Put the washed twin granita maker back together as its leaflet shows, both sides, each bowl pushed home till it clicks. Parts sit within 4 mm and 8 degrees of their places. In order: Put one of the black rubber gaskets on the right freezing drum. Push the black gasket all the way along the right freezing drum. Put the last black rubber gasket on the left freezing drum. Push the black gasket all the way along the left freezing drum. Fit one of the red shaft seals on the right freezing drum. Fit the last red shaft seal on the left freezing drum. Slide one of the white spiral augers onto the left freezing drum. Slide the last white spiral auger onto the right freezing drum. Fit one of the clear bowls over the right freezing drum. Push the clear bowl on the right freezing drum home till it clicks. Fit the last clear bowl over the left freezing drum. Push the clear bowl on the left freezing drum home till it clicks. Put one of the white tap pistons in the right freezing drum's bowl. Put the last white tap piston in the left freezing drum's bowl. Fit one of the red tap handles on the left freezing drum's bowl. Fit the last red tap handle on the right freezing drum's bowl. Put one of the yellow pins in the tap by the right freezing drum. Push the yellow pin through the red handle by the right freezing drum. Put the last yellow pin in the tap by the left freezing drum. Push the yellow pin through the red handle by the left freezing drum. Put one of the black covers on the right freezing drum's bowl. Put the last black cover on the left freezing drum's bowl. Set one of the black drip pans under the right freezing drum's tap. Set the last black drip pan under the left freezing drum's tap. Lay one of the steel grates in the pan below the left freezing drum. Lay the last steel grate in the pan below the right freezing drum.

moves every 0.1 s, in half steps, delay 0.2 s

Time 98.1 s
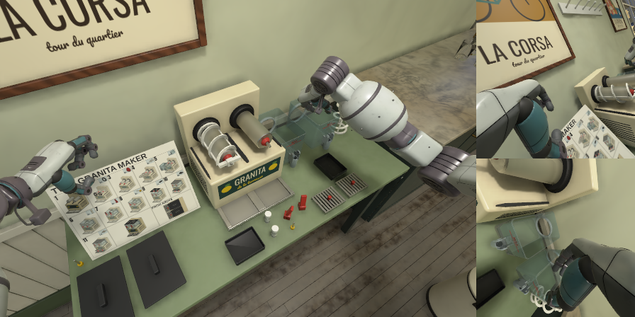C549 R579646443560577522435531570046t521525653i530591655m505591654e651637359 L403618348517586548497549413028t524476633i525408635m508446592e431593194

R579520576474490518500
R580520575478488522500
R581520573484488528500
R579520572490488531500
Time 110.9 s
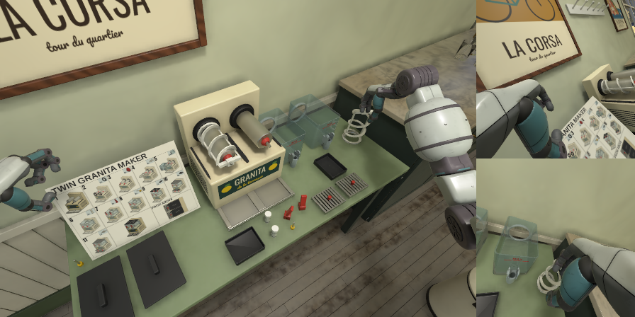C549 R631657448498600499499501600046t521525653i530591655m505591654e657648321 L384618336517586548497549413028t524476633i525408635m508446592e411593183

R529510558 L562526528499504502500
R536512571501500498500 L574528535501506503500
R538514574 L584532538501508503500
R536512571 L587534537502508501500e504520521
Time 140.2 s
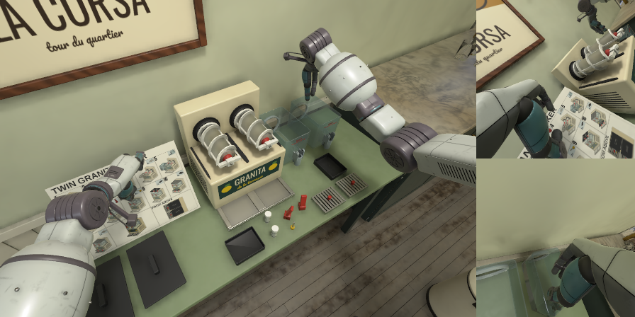C549 R571649473508597478529519594030t521533653i529583655m506583655e623626371 L418646359485589543482540410028t524476633i525408635m508446592e435598201

R467486477483426502500e537470523
R472488473483424502500e538470522
R475488472484424505500e538468522
R480492470485426506500e541466521
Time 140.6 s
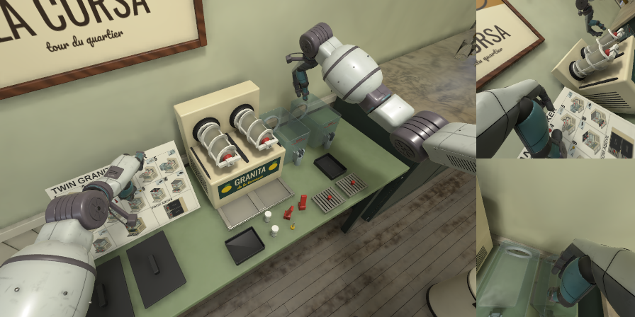C549 R564646468523594474479531593030t521533653i529583655m506583655e630620376 L418646359485589543482540410028t524476633i525408635m508446592e435598201

R485492469486426508500e542466519
R488492468486426508500e542466519
R494494467488428509500e540466518
R497496469489430512500e542468515
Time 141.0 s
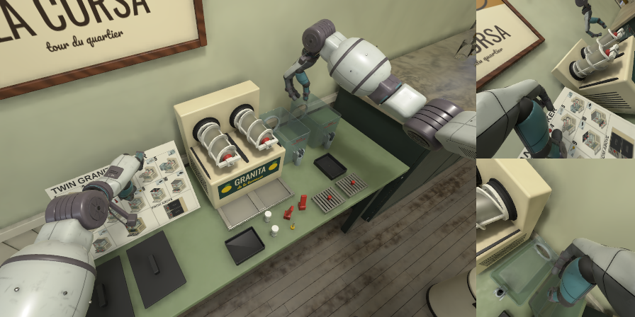C549 R561645462533592481433537564030t521533653i529583655m506583655e638613380 L418646359485589543482540410028t524476633i525408635m508446592e435598201

R502494469489434515500e541466514
R503496470488438516500e540468511
R505496471490444517500e538468510
R506496473492448518500e536470509
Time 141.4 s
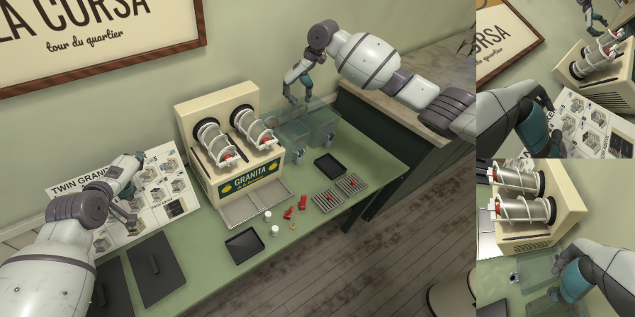C549 R560644455534594492408534520030t521533653i529583655m506583655e647606384 L418646359485589543482540410028t524476633i525408635m508446592e435598201

R507494476494452519500e536472506
R507496476493456521500e532474504
R507494479494462519500e530476503
R508494482496468519500e526478503
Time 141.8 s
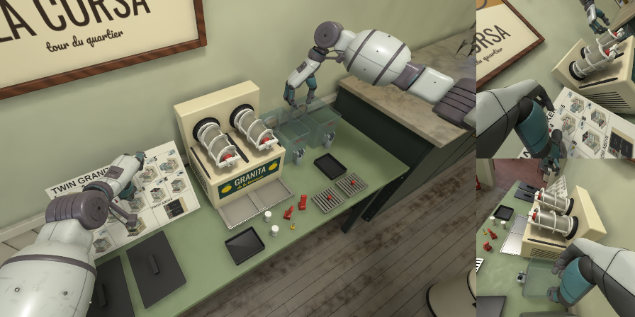C549 R561644450525597499404524486030t521533653i529583655m506583655e654600385 L418646359485589543482540410028t524476633i525408635m508446592e435598201

R507498483496472519500e524482502
R507492488496476519500e521482503
R506496490497480514500e517486503
R505498491498484512500e513488501
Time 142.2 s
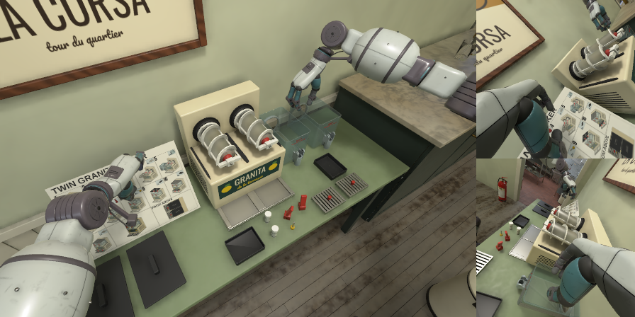C549 R562642446509600501409509460030t521533653i529583655m506583655e661595386 L418645359485589543482540410028t524476633i525408635m508446592e435598201

R503496495499488511500e509490500
R502496497499492506500
R502500497
hold
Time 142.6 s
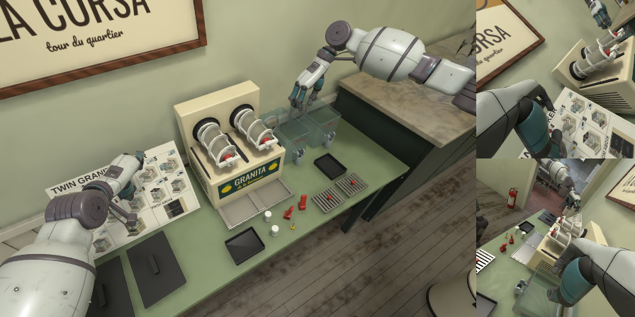C549 R562641444501600501414501450030t521533653i529583655m506583655e664592386 L418645359485589543482540410028t524476633i525408635m508446592e435598201

hold
hold
hold
Rt500497500i500504500m500501499
Rt500480502i501523499m500514500
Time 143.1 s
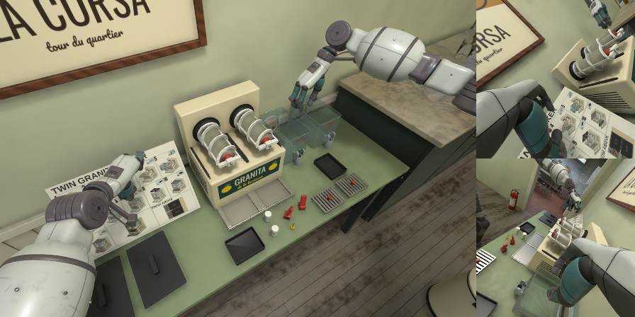C549 R562641444500600500414500449030t521533653i529583655m506583655e664592386 L418646359485589543482540410028t524476633i525408635m508446592e435598201

Rt498455498i500545494m499539497
Rt499440487i500559483m500562486
Rt500449480i500548480m500554481
Rt501470481i500527485m501536480
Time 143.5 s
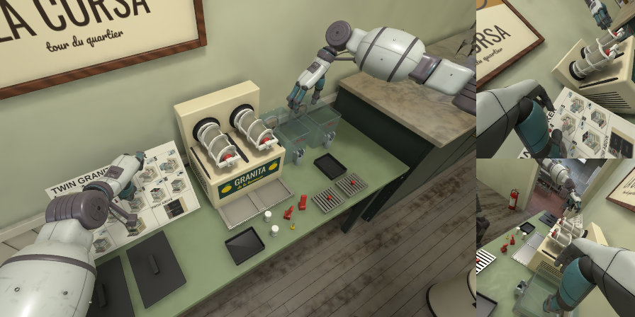C549 R562641444500600500414500449094t520500654i530619652m505611654e664592386 L418646359485589543482540410028t524476633i525408635m508446592e435598201

Rt501485487i500513490
Rt501494494i500506495m500507495
Rt501497496
hold
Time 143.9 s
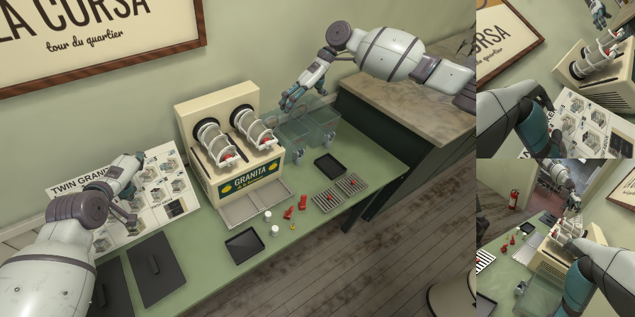C549 R562641444500600500414500449119t521458633i530658632m506659632e664592386 L418646359485589543482540410028t524476633i525408635m508446592e435598201

hold
R490518506t500502501i500498502m500498502 L521490503502506501500
R480538514t500506505i500494506m500494506 L544478507505512503500
R468560524499498502500t500508509i500491508m500491508 L567466512509516505500
R463570530t500511509i500490509m500490509e441518506 L582458514511520504500
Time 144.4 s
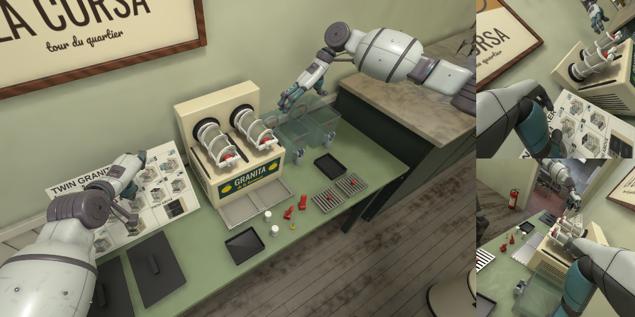C549 R561644445500600500414500449119t521457631i530658632m506659633e663593386 L422644359485588544479541411028t524476633i525408635m508446592e435597201

R459576528t500507506i500495505m500495505 L591454514511524504500
R462570527t500502502i500495504m500495504 L591452514511524504500
R469554522 L592450515511524504500
R480538516t500500499i500497502m500497502 L594452516513524505500
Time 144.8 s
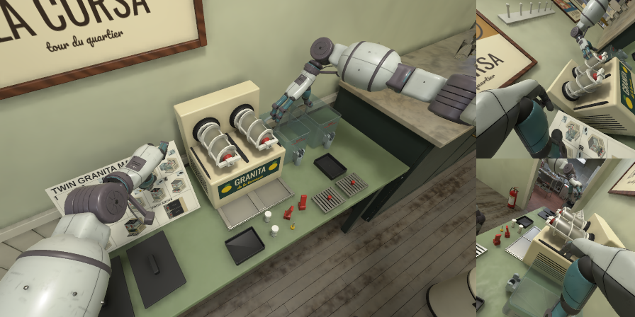C549 R553659450499600499414499448119t521468641i530649641m506649642e650597387 L439635363489584553464546419028t524476633i525408635m508446592e434597200

R488520509t500502500 L595452514513526505500
Rt500503501 L592452515511526504500
R500498500 L590454516511524504500
L583458515511522504500e501512531
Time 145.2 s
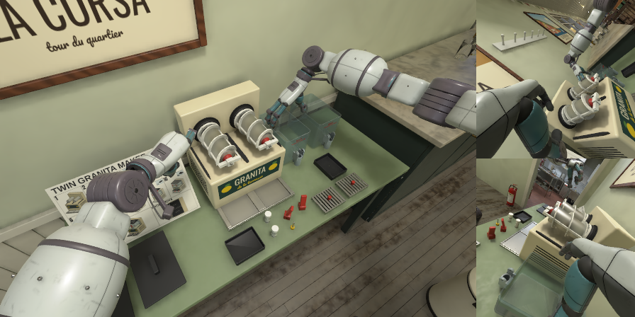C549 R549666453500600499414499448119t522470642i530645643m506646645e641599387 L457626366495579561451551429028t524476633i525408635m508446592e435599203

L566468509507518504500
L546476508505512503500
L523488504503506499500
L508496502501504498500
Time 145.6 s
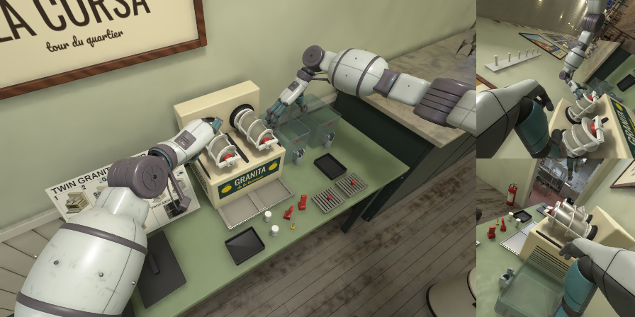C549 R549666453499600500414499448119t521470642i530645644m506646645e641599387 L476616369502574567438553443028t524476633i525408635m508446592e435601209

hold
hold
R500520500 L500500500
R500540500
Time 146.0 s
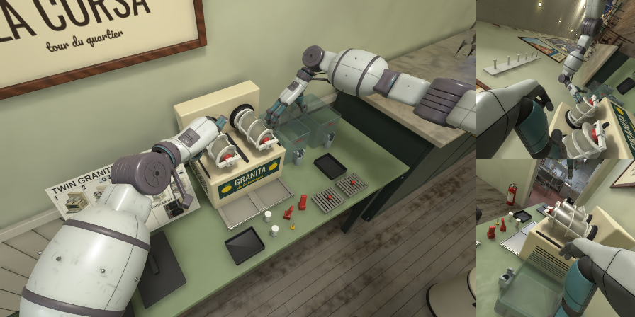C549 R549666453499600500414499448119t521470642i530645644m506646645e641599387 L477615370504574567436554445028t524476633i525408635m508446592e435603211

R500552500
R499550502
R500542500
R499532497
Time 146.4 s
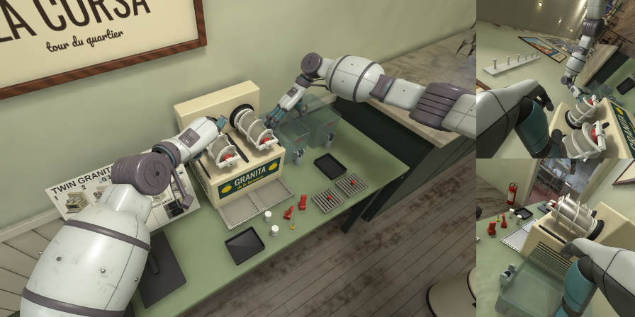C549 R549674453499600499414499448119t521470642i530645644m506646645e639602386 L478615370504574567436554445028t524476633i525408635m508446592e435603211

R502516501
R500506500
R500500500
Rt500501500i500498501m500498501
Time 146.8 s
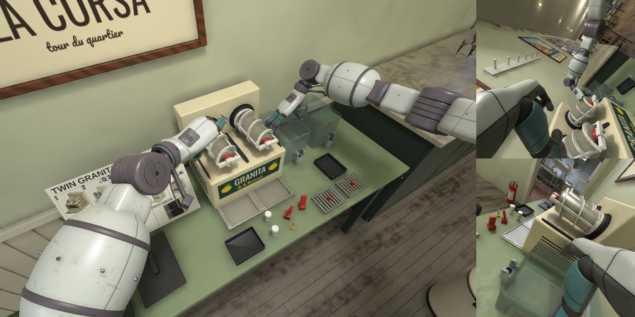C549 R549679453499600500414499448119t521471642i530645644m506646645e636604385 L477615370504574567436554445028t524476633i525408635m508446592e435603211

Rt500504503i500495504m500495504
Rt500508505i500492506m500492506
Rt500510507i500490507m500490507
Rt500506504i500491506m500489506
Rt501501499i500493502m500499499
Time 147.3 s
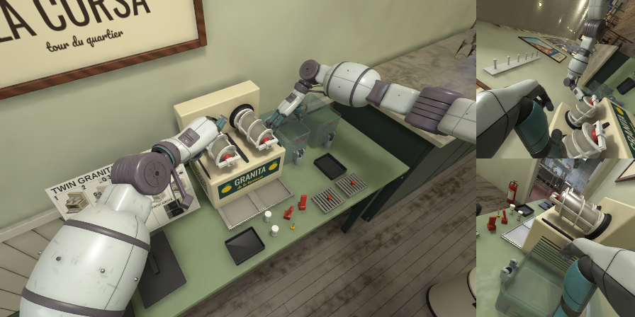C549 R549679453499600500414499448119t521474645i530641647m506641649e636604385 L477615370504574567436554445028t524476633i525408635m508446592e435603211

Rt502511502i499486504m500499498
Rt502521505i499482505m500496499
Rt501522506i500483505m500493501
Rt501520505i500481506m500491502
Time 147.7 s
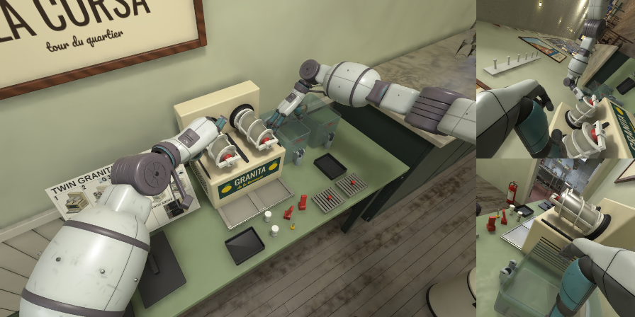C549 R549679453499600499414499448119t521476646i530637649m506635651e636605385 L477615370504574567437554445028t524476633i525408635m508446592e435603211

R500500500t501520505
R500490500
R498480499i499480506m500490502e512488507
R500466500
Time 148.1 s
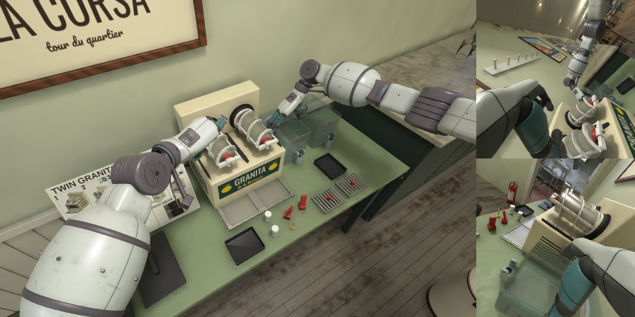C549 R549679453499600499414499448119t521480647i530638649m506635651e636604385 L478615370504574567436554445028t524476633i525408635m508446592e435603211

R500454500t498519504i499479506
R501456498
R499464497
R500478500
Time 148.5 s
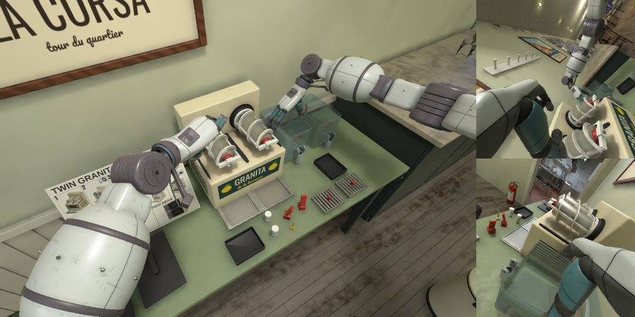C549 R549673453499600500414500448119t523480648i530638649m506635651e639602386 L478615370504574567436554445028t524476633i525408635m508446592e435603211

hold
hold
hold
R500472500t497519504i500480506
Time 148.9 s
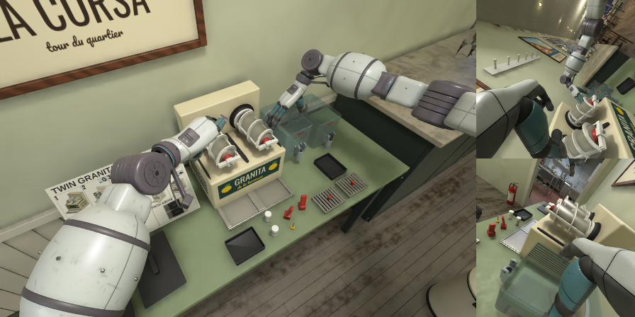C549 R549670453500600500414499448119t522480648i530637649m506635651e640601387 L477615370504574567436554445028t524476633i525408635m508446592e435603211

R501444498
R500416500
R499402497e517462514
R499394497e517456514
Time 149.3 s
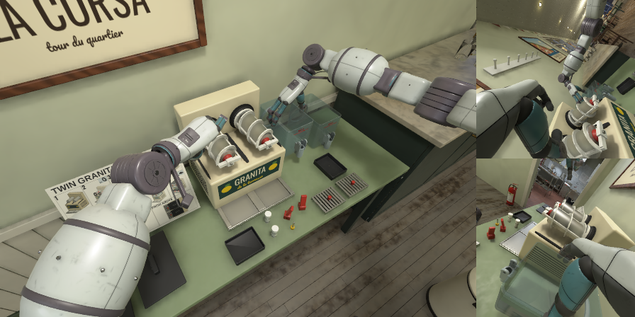C549 R549662454499600500414500448119t521480648i530637649m506635651e642599387 L477615370504574567436554445028t524476633i525408635m508446592e435603211

R501392498e513456514
R501392498e508458514
R503394495e511460513
R507402476e528468507
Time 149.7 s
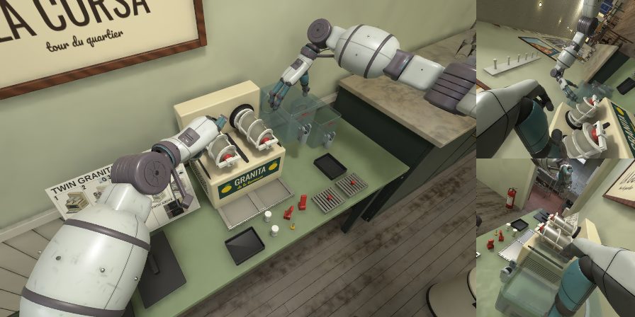C549 R549643453499600500414500448119t521480648i530637649m506635651e645591390 L478615370504574567436554445028t524476633i525408635m508446592e435602211

R512416450e548480500
R522448425e570498489
R528478406e581510482
R530498398t499518504m500489502e584516476
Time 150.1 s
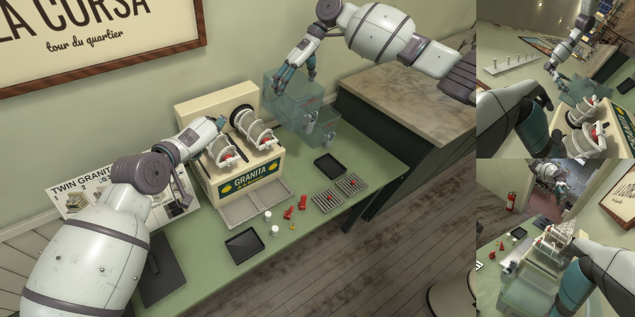C549 R551621446500600501414500448119t521480648i530637649m506636651e652584391 L477615370504574567436554445028t524476633i525408635m508446592e435603211

R528500397e579514473
R526504397e575510473
R526504397e571506471
R528506397e567504471
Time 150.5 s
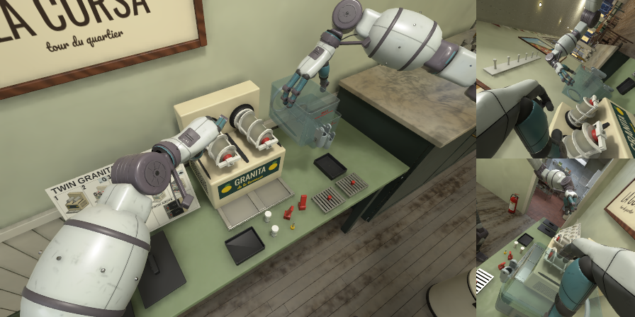C549 R557621425500600501414501448119t521480648i530637649m506635652e670587387 L478615370504574567436554445028t524476633i525408635m508446592e435603211

R528502397e565500470
R528504397e562498471
R528504397e560494472
R528504397497498501500e558492471
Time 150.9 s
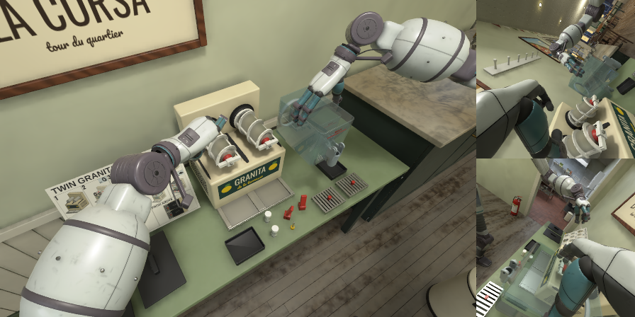C549 R562622406500600501414500448119t521480648i530637649m506636652e684587381 L477615370504574567436554445028t524476633i525408635m508446592e435603211

R527504396e553490470
R524504396e548490472
R518506398t500517504i499480506m500488502e539492476
R491510406e509508492
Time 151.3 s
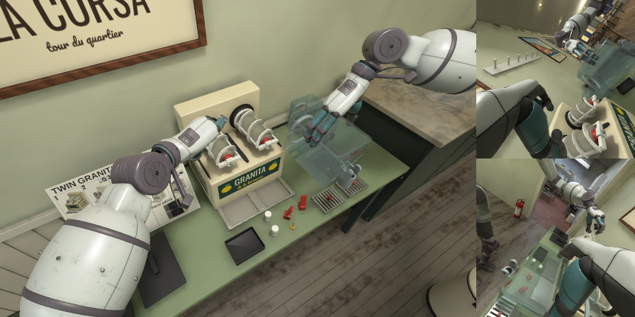C549 R569623381500600501415500448119t521480648i530637649m506635652e697585374 L477615370504574567436554445028t524476633i525408635m508446592e435603211

R458514419e473526512
R424516443e433542529
R404516471497498501500e410546537
R402512498e407540535
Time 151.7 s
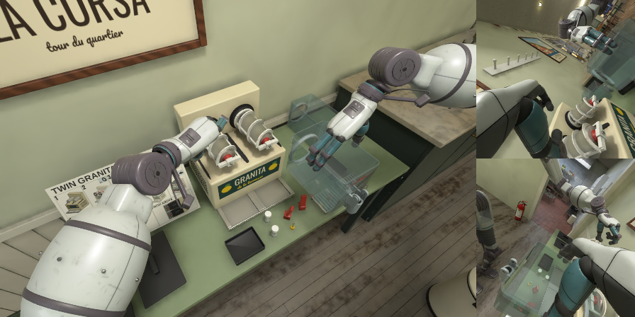C549 R566627362500600500415500448119t522480648i530637649m506635652e698587373 L478615370504574567436554444028t524476633i525408635m508446592e435603211

R417514517499500502500e418532527
R443506532t497517503e444518519
R468500537e466506511
R488498525
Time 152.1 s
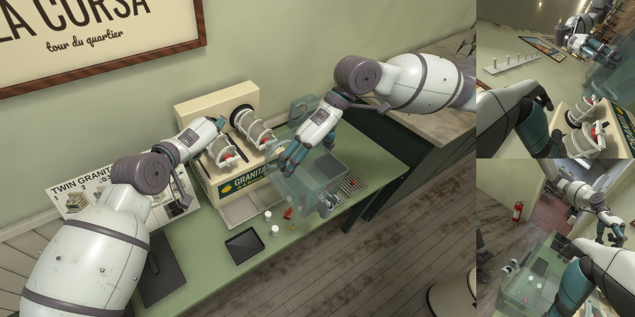C549 R546630362500600499415499447119t522480648i530637649m506635652e679596380 L477615370504574567437554444028t524476633i525408635m508446592e435603211

R497496510
hold
hold
R493496508502502501500
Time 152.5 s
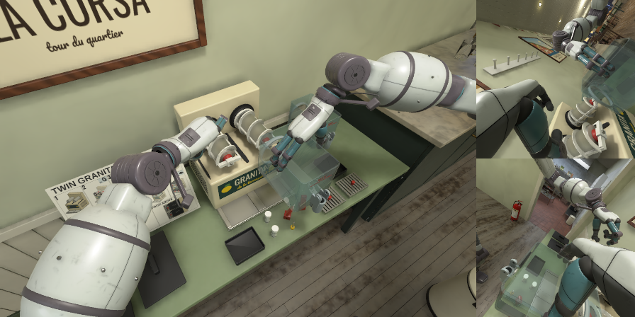C549 R543630367499600499415499447119t522481648i530638649m506635652e674597381 L478615370504574567436554445028t524476633i525408635m508446592e435603211

R488498516
R486498524
R483496530502500501500
R481494530
